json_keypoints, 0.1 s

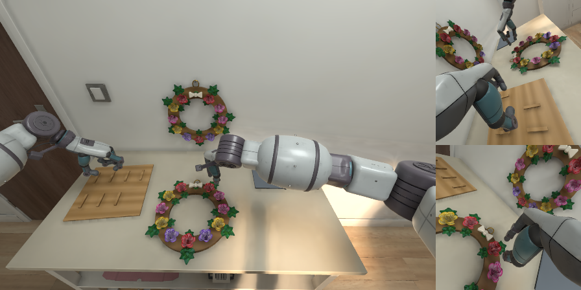R 706 20 105, 1 0 -100, 95 32 0, 15, tips 17 32 153, 28 80 159, 8 54 91. L 694 440 143, 0 0 -100, -35 94 0, 31, tips 24 -23 135, 24 -93 136, 8 -55 93. Base. Head 0 38. Camera 195 1 670, 79 0 -62, 0 -100 0
{"right": {"points": [705.1, 19.9, 224.9, 689.2, 14.0, 104.9, 722.5, 25.1, 105.0], "thumb": [16.8, 31.8, 152.6], "index": [28.5, 80.3, 158.7], "middle": [8.4, 54.3, 91.2]}, "left": {"points": [693.9, 440.0, 262.5, 685.1, 463.7, 142.5, 702.6, 416.2, 142.5], "thumb": [24.0, -23.0, 135.4], "index": [24.3, -93.4, 136.3], "middle": [8.0, -54.7, 93.1]}, "base": [0.0, 0.0, 0.000], "head": [0.000, 0.665]}

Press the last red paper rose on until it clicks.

{"right": {"points": [723.3, -40.3, 234.9, 697.9, -49.0, 114.8, 749.7, -31.8, 115.0], "thumb": [18.8, 20.9, 152.6], "index": [25.5, 98.3, 156.7], "middle": [8.4, 54.4, 93.3]}, "left": {"points": [693.8, 439.1, 262.5, 685.0, 462.9, 142.5, 702.4, 415.6, 142.5], "thumb": [23.9, -22.8, 135.4], "index": [24.4, -93.4, 136.2], "middle": [8.0, -54.8, 93.1]}, "base": [0.1, 0.1, 0.000]}
